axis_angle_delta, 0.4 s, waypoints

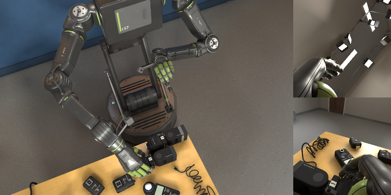R 684 -181 59, 4 50 -87, 100 6 8, 54, tips 15 11 125, 21 80 126, 4 80 125, -13 79 122, -28 78 109. L 466 3 186, 99 0 -11, -11 30 -95, 90, tips 15 6 124, 21 -99 126, 4 -100 125, -13 -100 122, -28 -99 105. Camera 1073 -264 1178, -50 14 -85, 37 93 -6

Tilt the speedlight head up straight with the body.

right position: 0.0 -0.2 0.4; rotation: -0.03 0.85 -0.52 0.1; gripper: 6.0; thumb: 0.0 -0.2 0.0; index: 0.0 0.4 0.0; middle: 0.0 0.4 0.0; ring: 0.0 0.5 0.0; little: 0.0 0.9 0.0
left position: 0.0 0.0 0.0; gripper: 9.0; thumb: 0.0 0.0 0.0; index: 0.0 0.0 0.0; middle: 0.0 0.0 0.0; ring: 0.0 0.0 0.0; little: 0.0 0.0 0.0
